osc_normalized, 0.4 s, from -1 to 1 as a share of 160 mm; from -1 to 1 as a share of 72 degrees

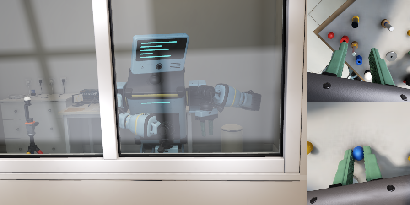R 525 86 31, -1 -1 -100, 0 -100 1, 18. L 432 286 191, 1 1 -100, 64 -77 0, 37. Base. Camera 2051 221 643, -98 -12 -17, -11 99 -4

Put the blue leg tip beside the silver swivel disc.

[0.003, -0.002, -0.015, 0.000, 0.000, 0.000, 1.00, 0.000, 0.000, 0.000, 0.000, 0.000, 0.000, 0.34, 0.000, 0.000, 0.000]
